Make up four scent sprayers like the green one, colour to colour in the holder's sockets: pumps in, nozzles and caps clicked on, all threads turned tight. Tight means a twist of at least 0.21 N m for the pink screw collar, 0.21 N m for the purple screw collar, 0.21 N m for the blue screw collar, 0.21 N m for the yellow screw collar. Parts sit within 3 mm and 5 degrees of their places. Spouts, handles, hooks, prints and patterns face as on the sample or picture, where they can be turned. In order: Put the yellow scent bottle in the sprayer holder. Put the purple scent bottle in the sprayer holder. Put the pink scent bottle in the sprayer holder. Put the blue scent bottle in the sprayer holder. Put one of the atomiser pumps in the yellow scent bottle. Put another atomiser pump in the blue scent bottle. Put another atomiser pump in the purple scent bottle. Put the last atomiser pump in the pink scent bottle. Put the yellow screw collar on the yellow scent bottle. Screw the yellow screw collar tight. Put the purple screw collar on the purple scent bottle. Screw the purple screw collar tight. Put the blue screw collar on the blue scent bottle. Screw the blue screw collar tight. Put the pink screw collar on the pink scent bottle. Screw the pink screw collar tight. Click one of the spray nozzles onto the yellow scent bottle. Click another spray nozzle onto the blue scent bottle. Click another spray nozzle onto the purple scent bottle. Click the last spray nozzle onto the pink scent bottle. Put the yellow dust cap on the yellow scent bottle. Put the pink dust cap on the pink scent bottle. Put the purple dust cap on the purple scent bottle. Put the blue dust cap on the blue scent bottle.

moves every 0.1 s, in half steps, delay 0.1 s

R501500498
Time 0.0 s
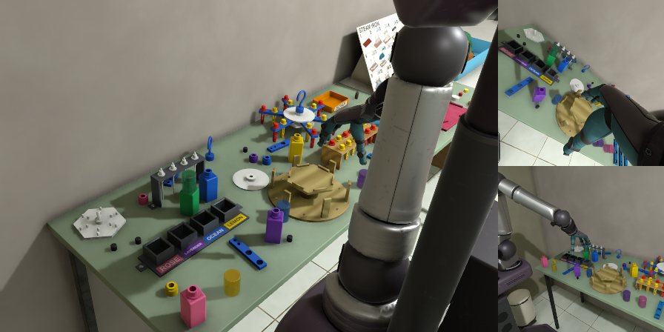C534 R563651492500600500426500567096t515488623i521606624m504606625r487607622l472604602e563556404

B502495500
B508484500
B515470500
B521459500
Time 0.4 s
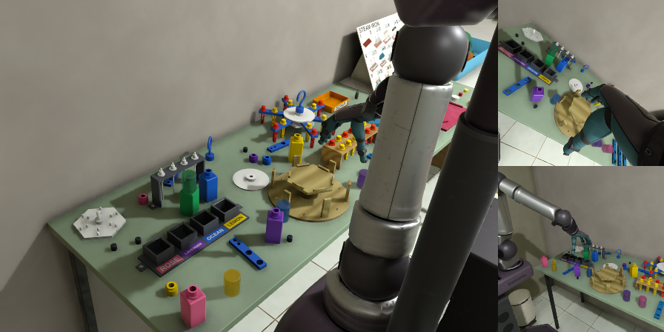C534 R566651501500600501426500567096t515488623i521606624m504606625r487607622l472604602e565556410

B523454500
B521458501
R499498497 B515469501
B507485500
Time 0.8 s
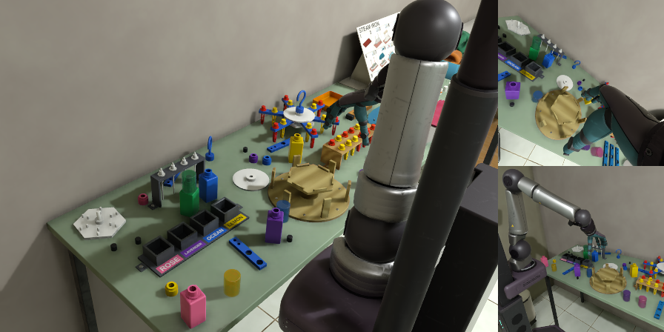C534 R571651520500600500426500567096t515488623i521606624m504606625r487607622l472604602e570556429

hold
hold
hold
hold
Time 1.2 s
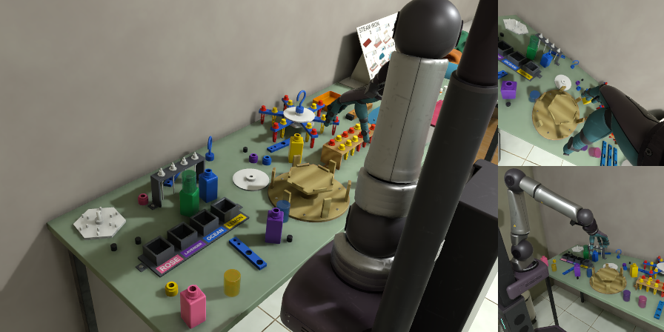C534 R571651518500600500426500567096t515488623i521606624m504606625r487607622l472604602e570556429

hold
hold
hold
hold
R501504498
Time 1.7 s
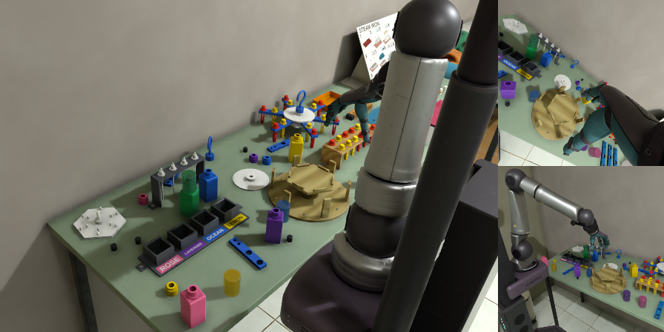C534 R571651518500600500426500567096t515488623i521606624m504606625r487607622l472604602e571556430

R501516498e500516500
R501534498e500534500
R500550500e499550502
R500564500e502556505
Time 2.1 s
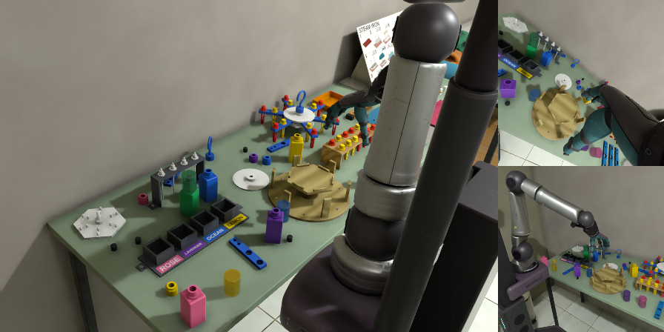C534 R571655518500600500426500567096t515488623i521606624m504606625r487607622l472604602e571560430

R500564500e502556505
R501560498e501556503
R501556498e500556500
R501552498e499556497
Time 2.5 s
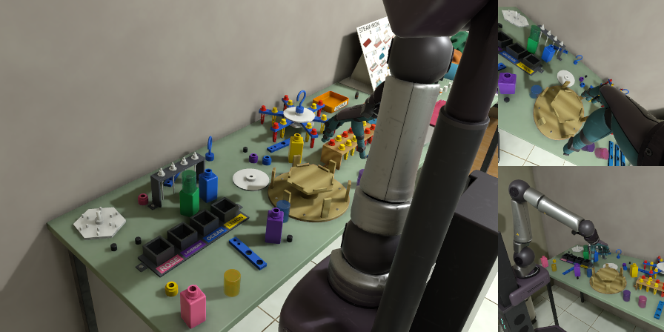C534 R571666518500600500426500567096t515488623i521606624m504606625r487607622l472604602e571569431

R499556497e500556500
R500554500e500556500
R500554500e500556500
R500548500e499556497
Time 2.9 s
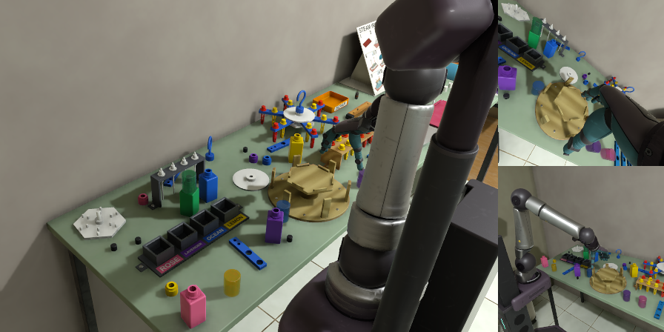C534 R571675519500600500426500567096t515488623i521606624m504606625r487607622l472604602e571578431

R501538498e497550492
hold
hold
hold
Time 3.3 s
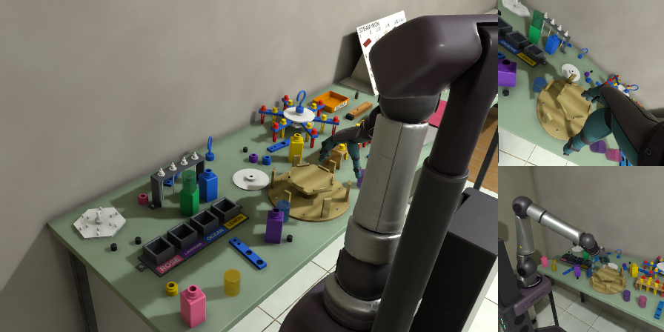C534 R571679518500600500426500567096t515488623i521606624m504606625r487607622l472604602e570584430

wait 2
Rr500498500
Ri501500500m501500500r500475500l501490505
Ri502500500m502500500r501445484l504460505
Rr502440459l507438484
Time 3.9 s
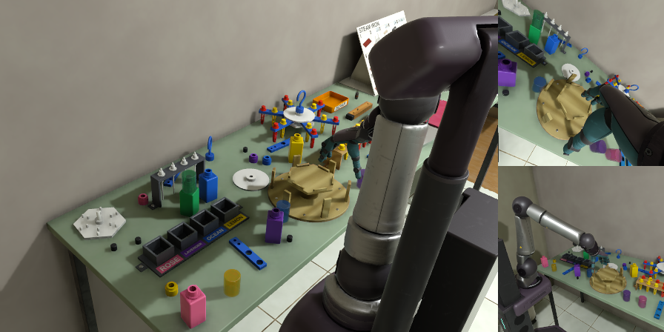C534 R571680518500600500426500567096t515488623i522605624m505606625r488580621l473591608e570584430

Ri502500500r503460446l506447457
Rr501486460l503473455
Rr501498482l500496471
Rr500500495l500501490
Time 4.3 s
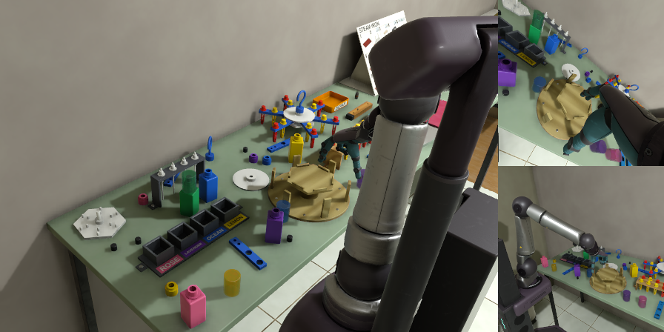C534 R571680518500600500426500567096t515488623i524605624m506606625r490540568l478538564e570584430

R499498502t500506501i500491501m500493500l501501496
R495492513500504500500t500512501i500485501m500488500
R490488530500510500500t500513501i500486501m500488500
R480484559500522500500t500513500i500489500m500488500
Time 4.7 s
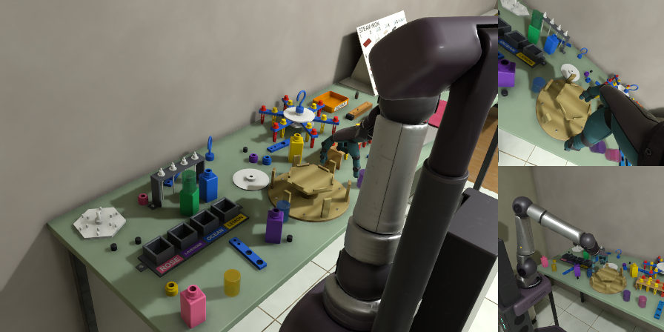C534 R570678521500600500428500569078t515500624i524591626m506595625r490540566l479539560e570585430

R471486590500532500500t500512500i500496500m500488500
R460488622500544500500t500506500i500497500m500494500
R453492645500552500500t500505500i500496500m500495500
R447494658502558501500t500505500i500498500
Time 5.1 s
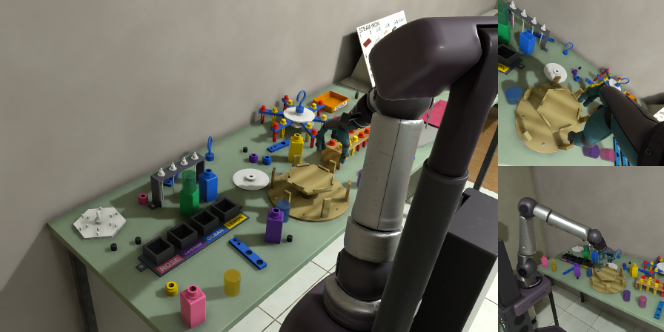C534 R564677541500600499447501585062t515509624i524585626m506585625r490540566l479539560e569587439

R445498663502560501500t501517499i499492500m500493499r500500498l500500498
R446504666503560499500t500506500i500498500m500497500r500500499l500500499
R445512663503558499500t500497500i500499500m501500500r500500501l500500501
R448524656503556499500l500500501
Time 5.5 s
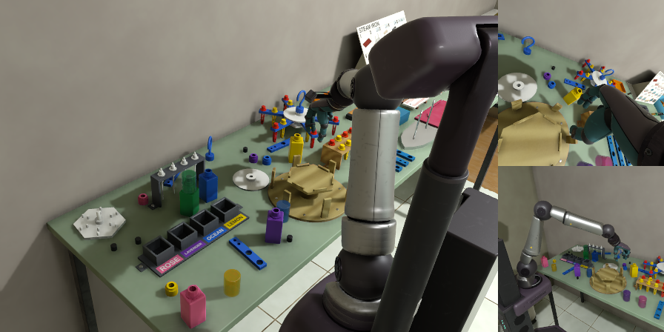C534 R557677564500600499473501596050t515517624i523582626m506582625r490540565l479539559e561594457

R453536639503550499500r500500501
R464550608503540499500i500501500
R473558575503528499500
R487554542
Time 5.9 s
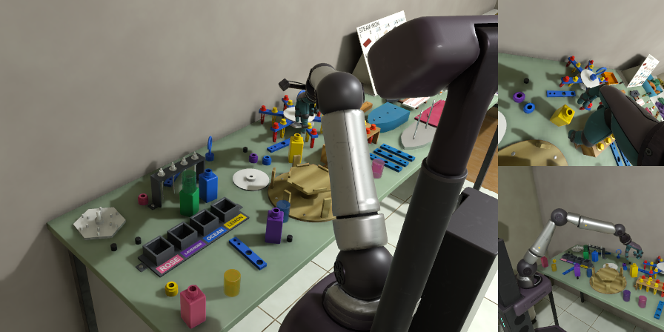C534 R550685584500600499497501600057t515511624i524583626m507583625r490540566l479539560e549607472

R494544519503508499500
R500526504
hold
hold
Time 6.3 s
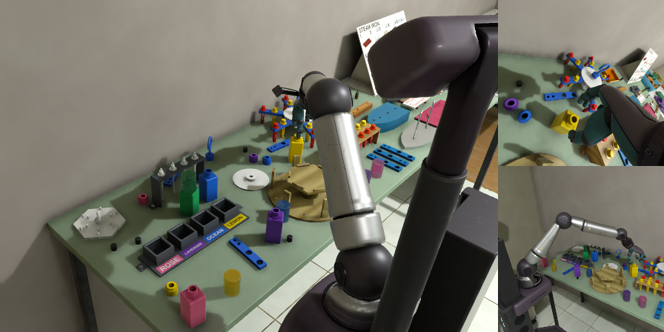C534 R549690586500600500501500600057t515511624i524583626m507583625r490540566l479539560e547611475

R501500498
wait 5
R500496496
hold
hold
hold
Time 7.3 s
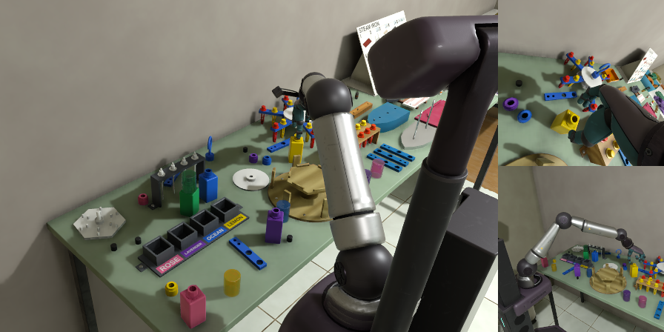C534 R549690586500600500501500600057t515511624i524583626m507583625r490540566l479539560e547611475

R502498496
R502506496
R502516494
R502530494
R502542494
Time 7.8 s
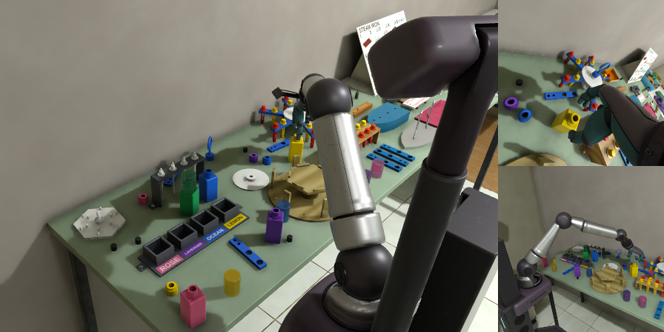C534 R549693586500600500501500600057t515511624i524583626m507583625r490540566l479539560e547611475

R502544496
R502540496
R501530498
R502520496
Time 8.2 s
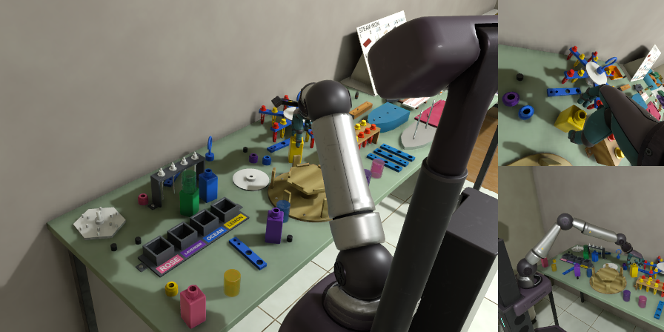C534 R549700586500600500501500600057t515511624i524583626m507583625r490540566l479539560e547613477

R501512498
hold
hold
hold
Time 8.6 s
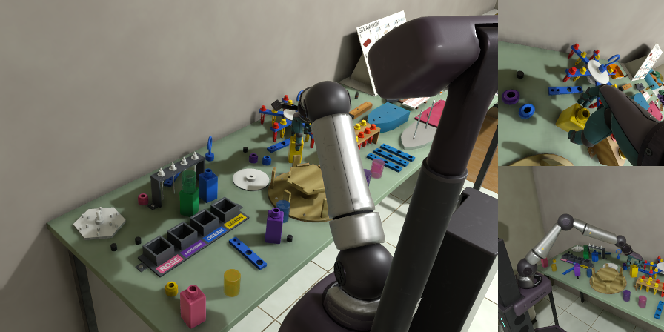C534 R549701586500600500501500600057t515511624i524583626m507583625r490540566l479539560e547613477

hold
Rt500505500i500495500m500495500
hold
Rt500505500m500495500
Rt500504500i500495500m500495500
Rt500504500i500494500m500495500
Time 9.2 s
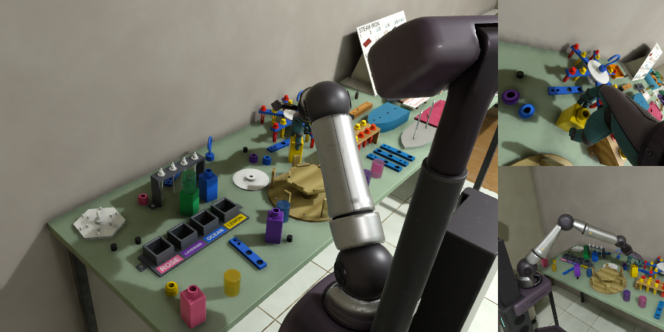C534 R549701586500600500501500600047t515516624i524578626m507578625r490540566l479539560e547613477

Rt500504500m500495500
Rt500504500i500494500m500495500
Rt500499500i500494500m500495500
Rt500504499i500497499m500498499
Rt501515497i499494498m499495498r500500498l500500498
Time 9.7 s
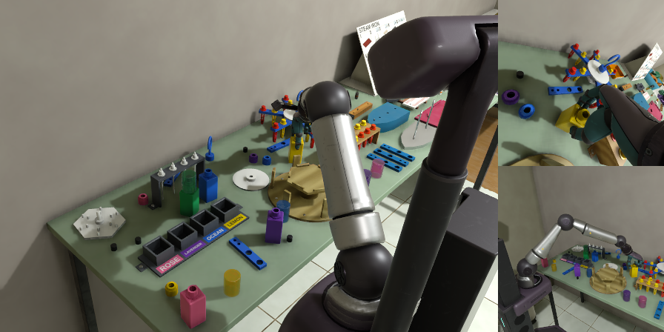C534 R549701586500600500501500600040t515517625i524571626m507572626r490540566l479539560e547613477

Rt502526494i499491497m499492497r500500497l501500497
Rt502527493i499489497m499490496
R499490497t502526493i499487497m500488496r500500497l501501497
R500476496i499486497r500500497
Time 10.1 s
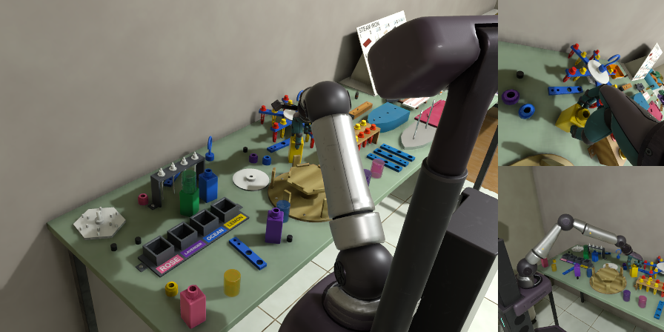C534 R549701586500600500501500600036t515520624i524572625m506572625r490540563l479539557e547613477

R497454492499502502500l500500498
R493428486499504502500r500500497l500500498
R477408467500510500500
R457398441500516500500r500501497l500501498
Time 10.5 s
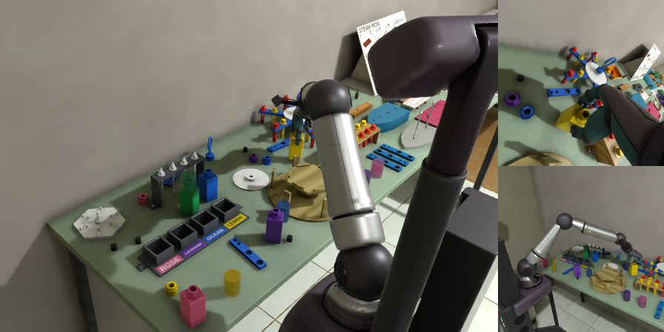C534 R548692584499600500503500600036t515520624i524571625m507572625r490540560l479540554e546610473

R437408413500524500500
R422428390500530500500r500501498l500501498
R412456377500534500500
R407476368500536500500
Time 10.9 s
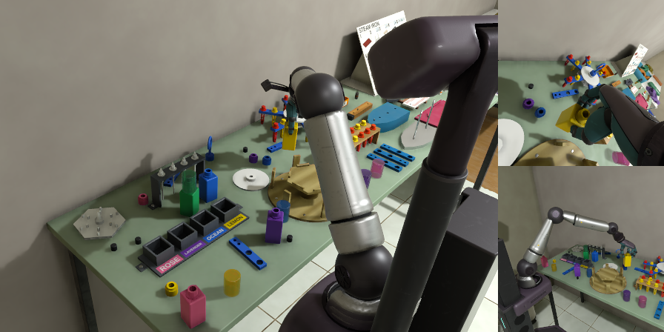C534 R537679569499600500517500598036t515520624i524571625m507572625r490541557l478541552e535601456

R406490366498536499500r499501499l500501499e412484377
R404496365498536499500e417494377
R404500365499538497500e424502380
R404500365501538498500r500502499e434508382
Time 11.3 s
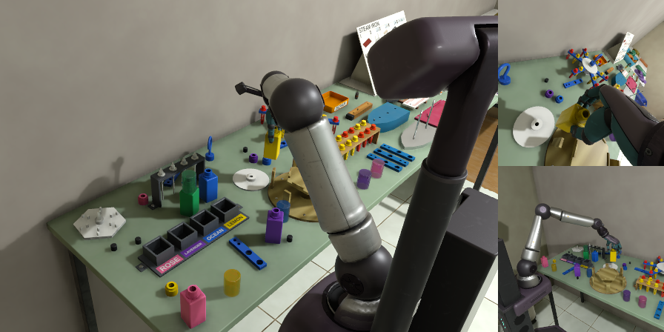C534 R523678550499600500534501594036t515520624i524571625m507572625r490542556l478542551e522598437

R404504365500538500500e441514387
R404508365500536500500
R408516371498536499500
R414522378498534499500
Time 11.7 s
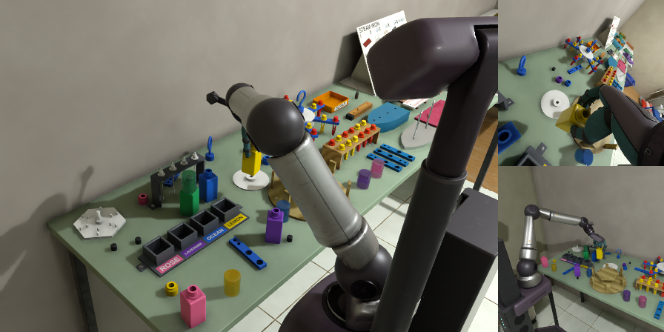C534 R505679526499600500555500583036t515520624i524571625m507572625r490543556l478542551e513601419

R426530396498530499500
R442538415498524499500
R461542443498516499500
R479542467
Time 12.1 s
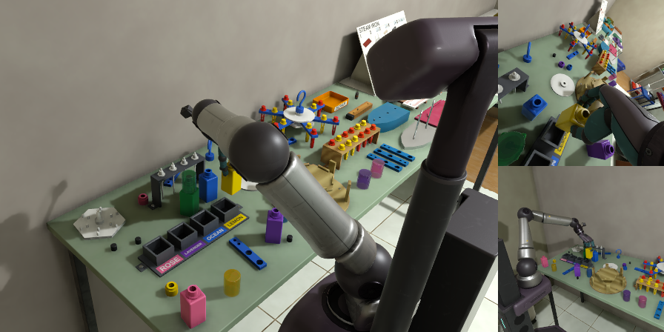C534 R495684512499600500566500575036t515520624i524571625m507572625r490543556l478542551e507605409

R493532486500504500500
hold
R501508498500500500500
hold
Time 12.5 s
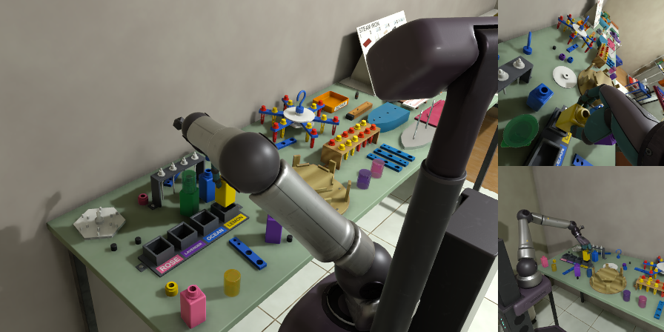C534 R493689509500600500568500573036t515520624i524571625m507572625r490543556l478542551e505607408

Rt503526494i498486497
hold
hold
hold
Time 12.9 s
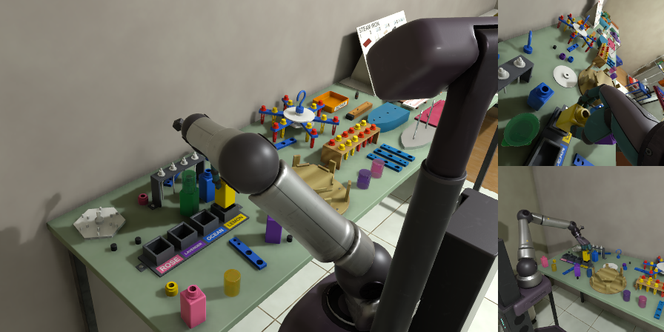C534 R493689509500600500568500573036t515520624i524571626m507572625r490543556l478542551e505607408

hold
hold
R504498502
R506498502
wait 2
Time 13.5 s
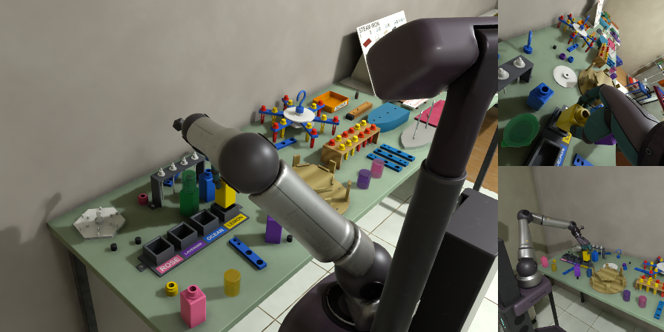C534 R493689509500600500568500573036t516520625i524571626m507572625r490543556l478542551e505607408

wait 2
R502504501499500502500
R503512503
R503524503498500504500
R503534503
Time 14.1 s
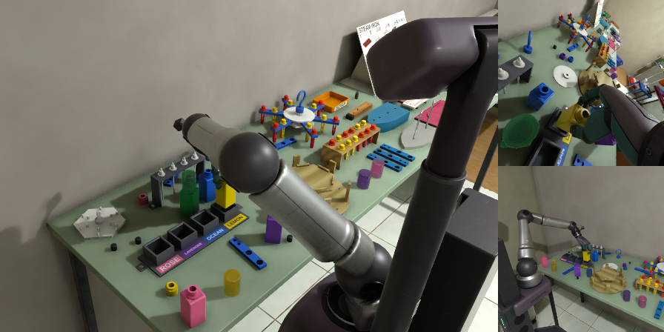C534 R493690510499600500568501573036t516520625i524571626m507572625r490543556l478542551e505608409

R502542501
R504544500
R504536500
R504526500
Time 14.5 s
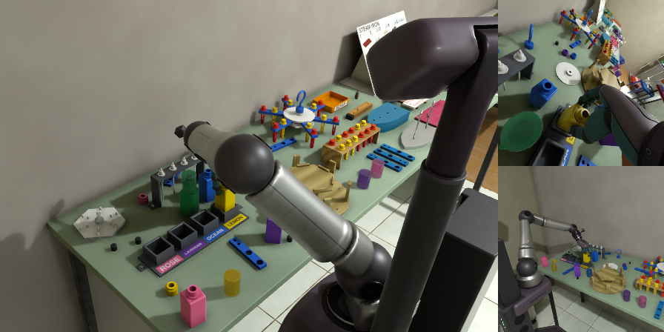C534 R493697510498600499568502573036t516520625i524571626m507572625r490543556l478542551e502610410

R502514501
hold
hold
hold
